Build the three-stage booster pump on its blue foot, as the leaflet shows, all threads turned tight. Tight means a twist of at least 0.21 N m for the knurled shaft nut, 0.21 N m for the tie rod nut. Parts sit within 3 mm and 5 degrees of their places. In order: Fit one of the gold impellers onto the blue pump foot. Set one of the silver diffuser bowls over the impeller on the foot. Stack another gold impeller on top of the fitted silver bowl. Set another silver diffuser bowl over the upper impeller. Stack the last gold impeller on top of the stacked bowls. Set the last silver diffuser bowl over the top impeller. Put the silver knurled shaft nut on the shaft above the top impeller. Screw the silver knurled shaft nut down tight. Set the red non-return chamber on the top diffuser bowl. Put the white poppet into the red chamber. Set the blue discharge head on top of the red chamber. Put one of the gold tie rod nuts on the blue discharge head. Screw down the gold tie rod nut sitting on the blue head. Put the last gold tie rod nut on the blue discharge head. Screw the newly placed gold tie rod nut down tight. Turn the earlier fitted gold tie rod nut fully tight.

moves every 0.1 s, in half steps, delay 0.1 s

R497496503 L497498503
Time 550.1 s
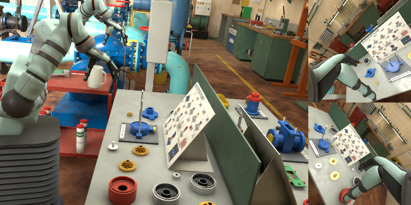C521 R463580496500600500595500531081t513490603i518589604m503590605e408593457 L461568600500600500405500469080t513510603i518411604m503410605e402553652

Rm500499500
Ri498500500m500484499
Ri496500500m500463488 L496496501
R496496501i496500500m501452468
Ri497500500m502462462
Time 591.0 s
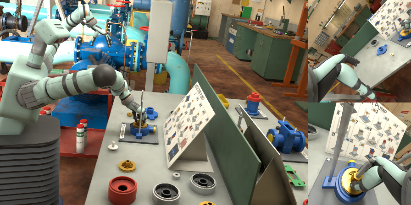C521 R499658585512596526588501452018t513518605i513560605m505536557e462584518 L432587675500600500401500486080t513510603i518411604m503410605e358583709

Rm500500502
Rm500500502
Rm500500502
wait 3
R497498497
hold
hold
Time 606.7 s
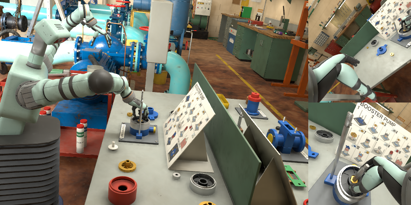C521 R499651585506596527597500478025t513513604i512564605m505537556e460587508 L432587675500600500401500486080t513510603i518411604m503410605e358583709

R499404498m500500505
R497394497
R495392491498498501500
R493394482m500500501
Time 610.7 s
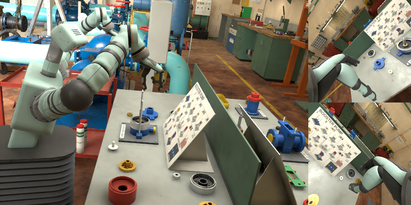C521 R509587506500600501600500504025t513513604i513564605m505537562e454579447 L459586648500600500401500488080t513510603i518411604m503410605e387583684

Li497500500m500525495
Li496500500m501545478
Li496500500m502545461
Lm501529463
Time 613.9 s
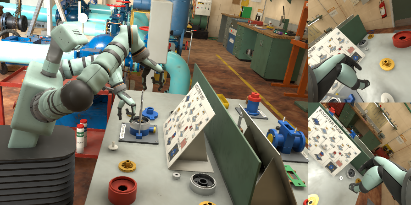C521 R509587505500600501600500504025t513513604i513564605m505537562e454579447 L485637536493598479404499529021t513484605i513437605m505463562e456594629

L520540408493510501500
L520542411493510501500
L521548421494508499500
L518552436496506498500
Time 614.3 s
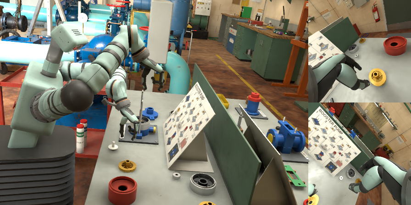C521 R509587505500600501600500504025t513513604i513564605m505537562e454579447 L490647516489597476407499537021t513484605i513437605m505463562e459604611

L509548464
L503536487
L500518500499500498500
hold
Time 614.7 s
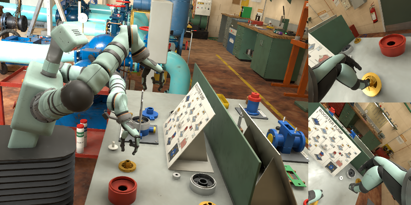C521 R509587505500600501600500504025t513513604i513564605m505537562e454579447 L492657508489596475408499538021t513484605i513437605m505463562e459612602

hold
L498500501
L497520503499500498500
L497538503497498500500
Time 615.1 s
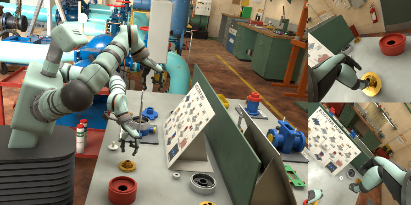C521 R509587505500600501600500504025t513513604i513564605m505537562e454579447 L492658509489596475408500539021t513484605i513437605m505463562e459613602

L497540503
L497536503
L497528503
L498518501
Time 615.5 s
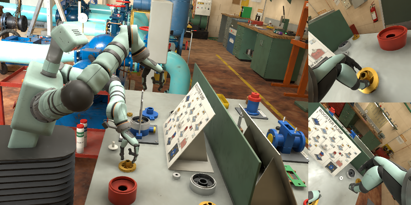C521 R509587506500600501600500504025t513513604i513564605m505537562e454579447 L492667509489596474407500538021t513484605i513437605m505463562e459619602

L498508501
hold
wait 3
Lt500496500i500503500
Lt500494500i500505500
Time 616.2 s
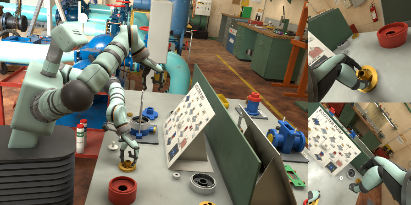C521 R509587505500600501600500504025t513513604i513564605m505537562e454579447 L492669509489596474407500538021t513484605i513437605m505463562e459621602

hold
Lt500495500i500505500
Lt500496500i500505500
Lt500496500i500505500
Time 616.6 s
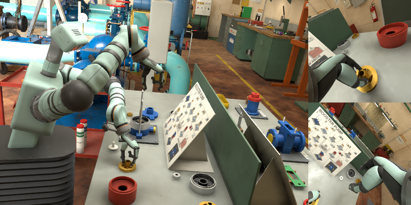C521 R509587505500600501600500504025t513513604i513564605m505537562e454579447 L492669509489596474407500538012t513478605i513442605m505463562e459621602

Lt500496500i500505500
Lt500501500i500505500
Lt500496499i500504499
Lt501490497i502510497m500500498
Lt502483494i503514494m500500497
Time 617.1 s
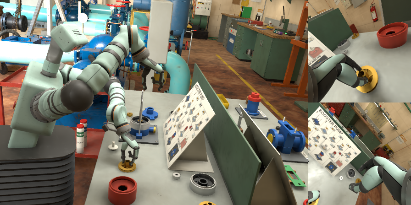C521 R509587505500600501600500504025t513513604i513564605m505537562e454579447 L492669509489596474407500538009t513477605i513446606m505463562e459621602

Lt501483494i502515494
Lt502483495i502515495m500500497
hold
Lt502484495m500500497
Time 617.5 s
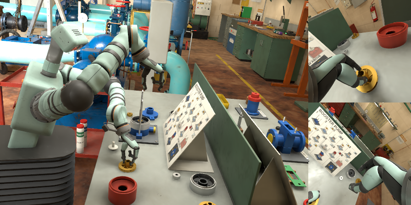C521 R509587505500600501600500504025t513513604i513564605m505537562e454579447 L492669509489596474407500538007t513475604i513447605m505463559e459621602

hold
hold
L497470503i502516494m500500498
L497442503
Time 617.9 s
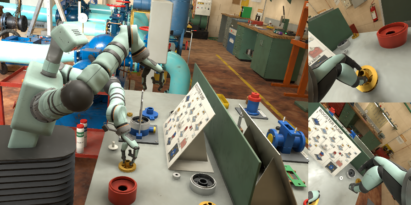C521 R509587505500600501600500504025t513513604i513564605m505537562e454579447 L492669509489596474407500538007t513474604i514446605m505463556e459621602

L497416503
L496394501m500500498
L497386505500498500500
L498386517500494500500
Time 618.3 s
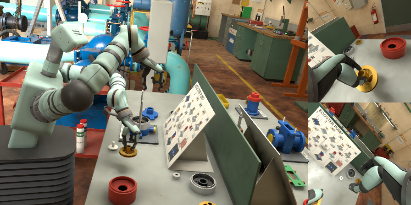C521 R509587505500600501600500504025t513513604i513564605m505537562e454579447 L492649509490596474407500538007t513474604i514447605m505463554e459611603

L500392531500490500500
L500398547500484500500
L501408564500478500500
L503420580500472500500
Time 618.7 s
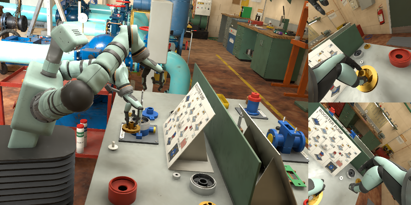C521 R509587505500600501600500504025t513513604i513564605m505537562e454579447 L492627517492596473404500528007t513474604i514447605m505463553e458596607

L505434591500468500500
L506446599502466499500
L504452603502464499500
L505454604501464502500
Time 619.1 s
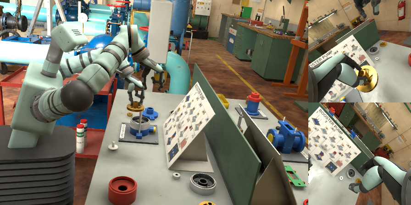C521 R509587506500600501600500504025t513513604i513564605m505537562e454579447 L494613537500596472400501504007t513474604i514447605m505463553e454584621

L505454604501464502500
L505454604501462502500
L505458604501462502500
L507464606502462499500
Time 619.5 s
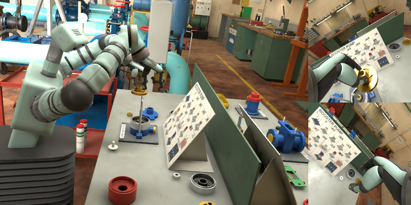C521 R509587506500600501600500504025t513513604i513564605m505537562e454579447 L496603560507596472403500476007t513474604i514447605m505463553e446575635

L507488606502462499500
L506518599501466502500
L505556576501474502500
L504586549501482502500t503484495m500499499
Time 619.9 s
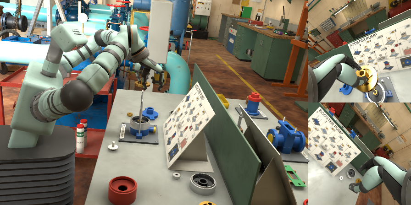C521 R509587506500600501600500504025t513513604i513564605m505537562e454579447 L498604581514596475412500452007t513474604i514447605m505463553e438571646

L501600523
L498596507
L497574503500498500500
L496548501
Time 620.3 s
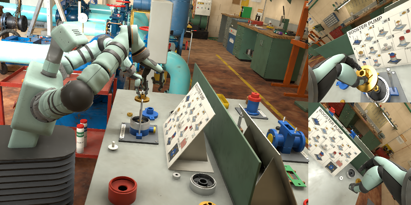C521 R509587505500600501600500504025t513513604i513564605m505537562e454579447 L499626586515596476415500447008t513475604i514447605m505462552e440579652

L496522501
L497504503
hold
hold
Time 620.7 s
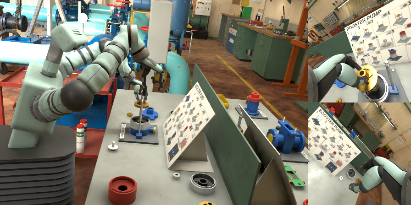C521 R509587505500600501600500504025t513513604i513564605m505537562e454579447 L499631586515596476416500446008t514475604i514447605m505462552e442582652

L497504500
L499512498503498500500
L499516498
L498516501
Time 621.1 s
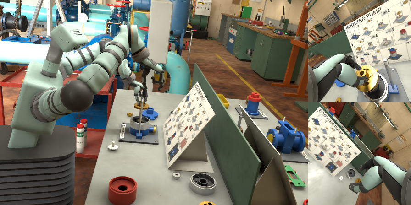C521 R509587506500600501600500504025t513513604i513564605m505537562e454579447 L499633586515596478416500446008t514475604i514447605m505462552e443583651

L497518503
L496524501
L497536500
L498546501
